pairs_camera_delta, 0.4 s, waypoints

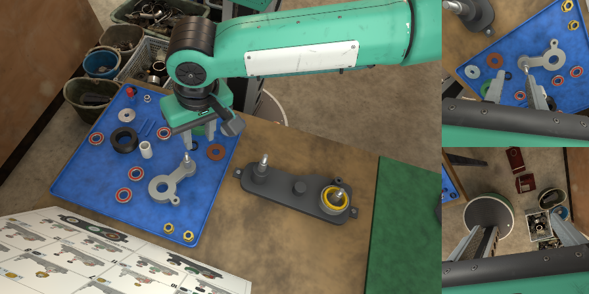R -448 -434 611, -4 52 85, -89 -40 20, 110. L -42 -17 599, -4 52 85, -88 38 -27, 34. Camera 1472, 4 -52 -85

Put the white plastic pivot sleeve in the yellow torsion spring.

R: position x=-1 y=+0 z=+0 rotation rx=+0.0 ry=+0.0 rz=+0.0 | L: position x=-117 y=-3 z=+59 rotation rx=+0.0 ry=-0.3 rz=+0.2
